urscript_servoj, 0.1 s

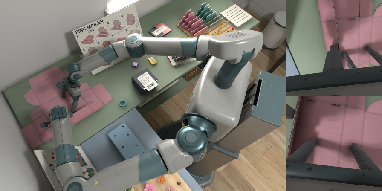R joints 78 -6 -95 44 -91 54 -13, 772 170 19, 21 38 -90, 88 -48 0, 108. L joints 76 49 -85 97 -107 67 -69, 695 278 66, 30 -16 -94, 83 -44 34, 0. Torso joints 680. Base. Camera 162 520 1185, 17 -44 -88, -91 -41 3
servoj([1.3544, -0.1028, -1.6532, 0.7625, -1.5802, 0.9350, -0.2283]) # right
rq_move(39) # right
servoj([1.3240, 0.8617, -1.4844, 1.6854, -1.8596, 1.1624, -1.2049]) # left
rq_move(255) # left
set_torso([0.680])
set_base([0.000, 0.000, 0.0000])

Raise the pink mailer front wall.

servoj([1.3390, -0.1173, -1.6590, 0.7362, -1.5812, 0.9330, -0.2503]) # right
rq_move(38) # right
servoj([1.3112, 0.8304, -1.4868, 1.6397, -1.8725, 1.1421, -1.2163]) # left
set_torso([0.679])
set_base([0.000, 0.000, 0.0005])
